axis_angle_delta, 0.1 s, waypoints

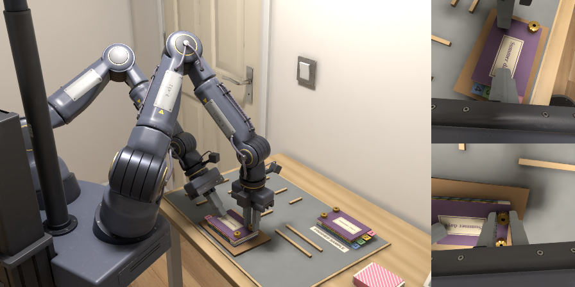R 302 -373 57, 0 0 -100, -22 -98 0, 18. L 312 -269 54, -8 -64 -76, -99 13 0, 0. Base. Camera -619 -853 805, 76 49 -44, 53 -85 -2

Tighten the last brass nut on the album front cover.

right position: -0.1 0.0 0.0; rotation: -0.01 0.00 -1.00 23.8; gripper: 2.4
left position: -0.1 0.2 -0.5; rotation: 0.61 -0.05 0.79 0.7; gripper: 0.0
